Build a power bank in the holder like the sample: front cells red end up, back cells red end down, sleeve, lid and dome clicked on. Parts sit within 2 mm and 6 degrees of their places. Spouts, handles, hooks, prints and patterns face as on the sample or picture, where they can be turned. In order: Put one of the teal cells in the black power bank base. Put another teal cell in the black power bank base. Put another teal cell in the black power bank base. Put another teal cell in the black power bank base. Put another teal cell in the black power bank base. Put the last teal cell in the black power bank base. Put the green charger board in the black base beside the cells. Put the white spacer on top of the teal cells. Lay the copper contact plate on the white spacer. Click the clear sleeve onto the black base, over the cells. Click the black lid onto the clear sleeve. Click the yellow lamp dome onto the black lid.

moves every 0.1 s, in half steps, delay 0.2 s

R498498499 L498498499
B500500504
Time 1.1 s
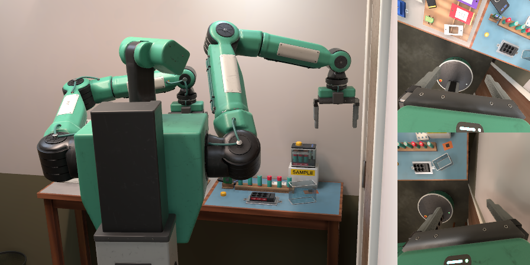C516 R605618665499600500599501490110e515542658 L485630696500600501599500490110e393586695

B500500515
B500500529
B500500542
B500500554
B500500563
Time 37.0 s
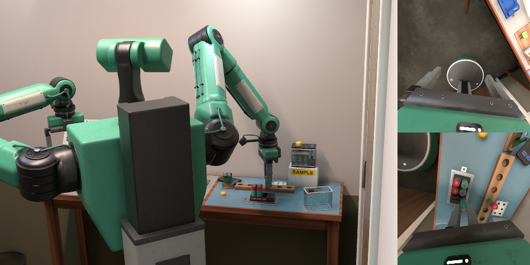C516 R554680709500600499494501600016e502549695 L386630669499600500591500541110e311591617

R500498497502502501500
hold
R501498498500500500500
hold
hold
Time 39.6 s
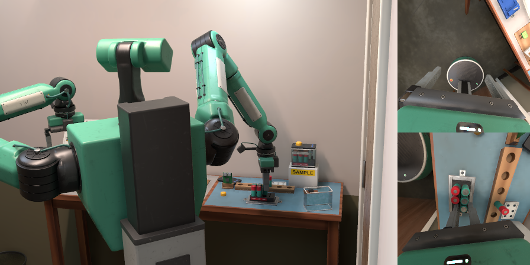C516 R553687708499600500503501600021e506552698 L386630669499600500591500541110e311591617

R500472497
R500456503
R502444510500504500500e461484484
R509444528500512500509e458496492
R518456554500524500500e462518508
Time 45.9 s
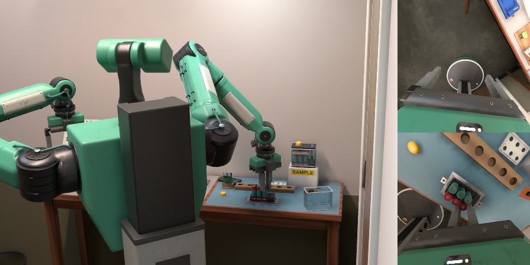C516 R552686702500600500587500549016e491561702 L386630669500600500591500541110e311591617

hold
hold
R501498498
hold
hold
hold
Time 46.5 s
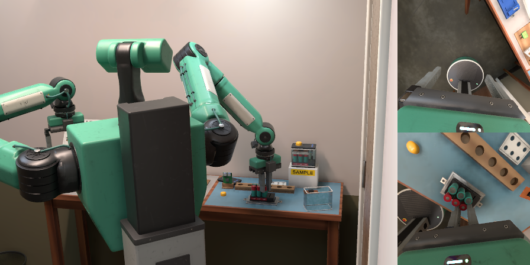C516 R552686702500600500587500549016e491562702 L386630669500600500591500541110e311591617

R500498497500500500510
R498498499500500500505
hold
R500486497
R500468497500500500527
R496458502
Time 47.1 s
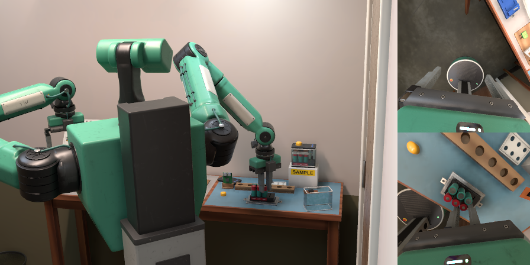C516 R552686702500600500587500549021e490561701 L386630669499600500591500541110e311591617

R490454510500502500500
R473464530500514500500
R457476550503526500500
R445486564503532500500e435516485
R442494569503534500500e436522487
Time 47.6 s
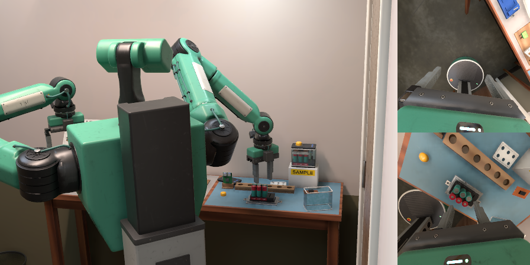C516 R548676707500600501591500542048e478559696 L386630669499600500591500541110e311591617

R439500569503534500500e439530489
R438504570503534500500
R440506570503534503500
R444506565503534503500
R449508559504534501500
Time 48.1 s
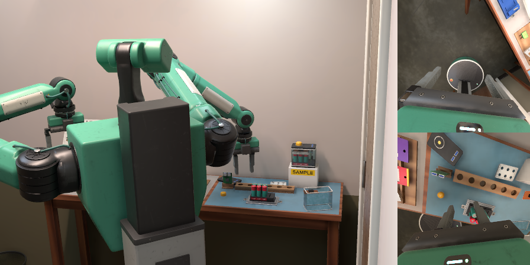C516 R531676727501600503599498511048e462566693 L386630669499600500591500541110e311591617

R456510552504534501500e473530499
R471512536504532501500e483526502
R484512520504532501500e489520501
R492508509502522501500
hold
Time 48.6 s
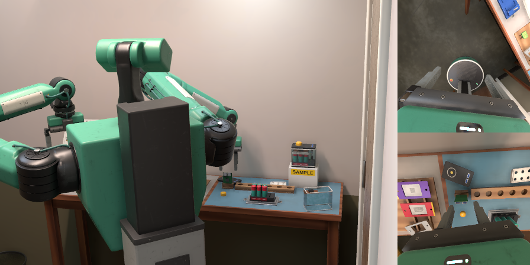C516 R520679741502600505598499479048e455574693 L386630669500600500591500541110e311591617

hold
hold
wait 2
R504500498
hold
hold
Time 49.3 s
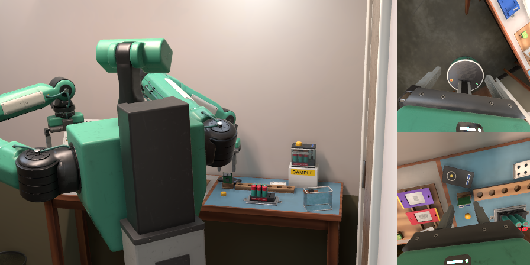C516 R519680742502600505596500472048e455574693 L386630669500600500591500541110e311591617

hold
R501510498
R501524498
R501526498500502500500
R501518498
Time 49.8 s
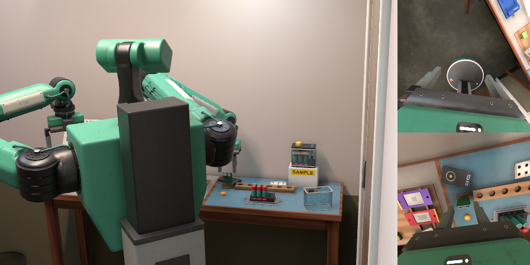C516 R520683742502600505596500472048e455576694 L386630669500600500591500541110e311591617

R500508497
hold
hold
R501498498502500501460
R500498500502500501460
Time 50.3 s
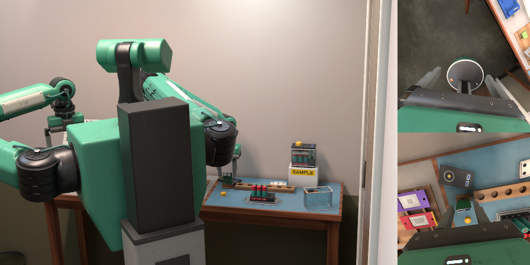C516 R520685742502600505596500471048e455578695 L386630669500600500591500541110e311591617

R500498500500500500460
R501498498501500498490
R501494498501500498490
R501478498500500500490
R501460498
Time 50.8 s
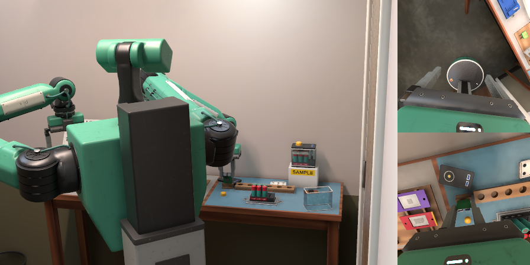C516 R520685742502600506596500472035e455577694 L386630669500600500591500541110e311591617

R501442498
R500432497
R501426496500496500500e495462478
R503424497500490500500e500458477
R507422495498480499500e502462478
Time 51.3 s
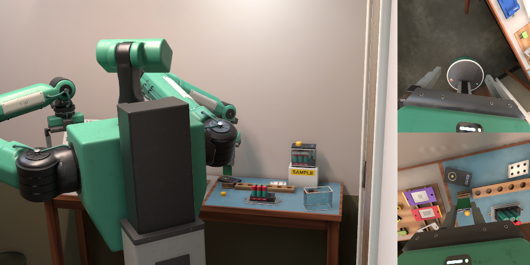C516 R520669742502600506596500473035e453569689 L386630669500600500591500541110e311591617

R509424489497472497500e503462477
R515422484498468499500
R520424478498468499500
R531428468498468499500
R541434459498466499500e526452477
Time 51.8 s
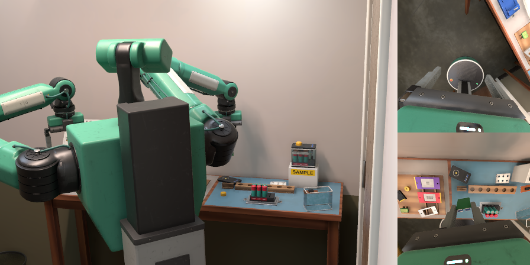C516 R523648739502600505600498498035e455556682 L386630669500600500591500541110e311591617

R553448448498468499500e535450482
R562462440496468499500e540454486
R570480433497468497500e548460492
R572498430498466499500e555464496
R567518433498466499500e559470504
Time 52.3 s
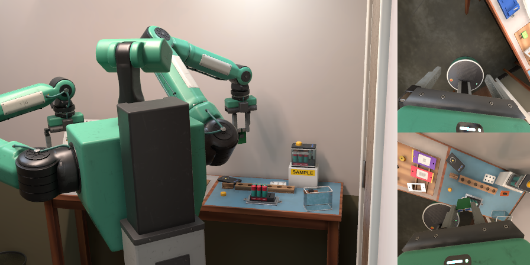C516 R538636724501600504595498530035e465542676 L386630669500600500591500541110e311591617

R561534441498468499500e562478509
R549550452498468499500e564486516
R539560462498466499500e563494520
R530564470498466499500e564498523
R522566476498468499500e562502525
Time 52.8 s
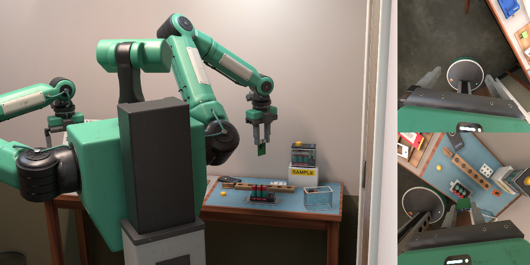C516 R553647709500600503581498559035e484536679 L386630669500600500591500541110e311591617

R515564484498468499500e561506524
R513564487498468499500
R508562491500468500500
R506560492500468500500
R503558493498466499500
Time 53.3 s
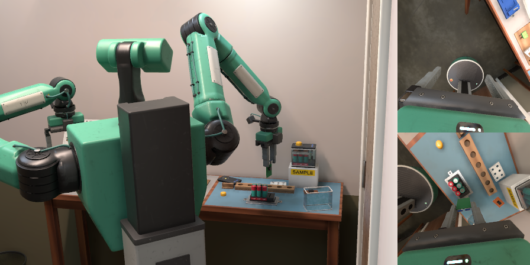C516 R557665705500600501559499581035e502537685 L386630669500600500591500541110e311591617

R501554496498466499500
R500540497500468500500
R501526498500470500500
R501512498500482500500
hold
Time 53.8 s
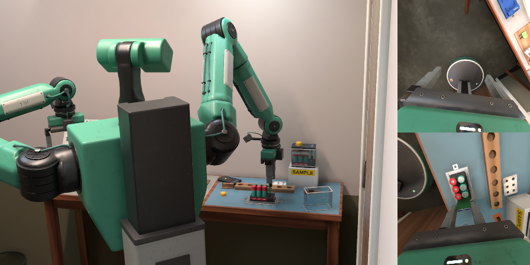C516 R558679704500600500530500595035e516541688 L386630669499600500591500541110e311591617

hold
hold
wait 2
R498500499
R497502497500500503500
R497506497
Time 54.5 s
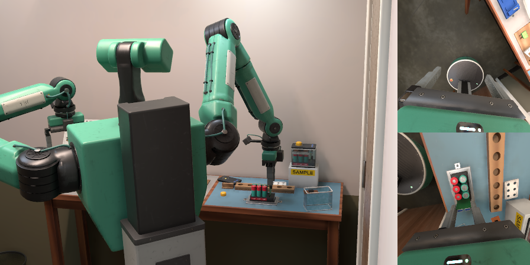C516 R557679705500600500528500596035e517542689 L386630669499600500591500541110e311591617

R498508499
R501508498
R500512497
R498516499
R498510499
